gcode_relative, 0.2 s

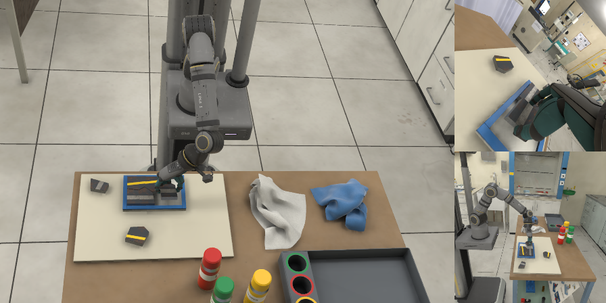R 465 -115 63, 1 0 -100, 8 -100 0, 27, tips 13 12 104, 13 66 106, 5 37 53. Base. Camera 1385 -203 1302, -65 17 -75, 10 99 13

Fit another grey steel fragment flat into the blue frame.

G91 G1 X0.2 Y0.2 Z-4.0 A0.4 B-0.3 C0.4 S12.4
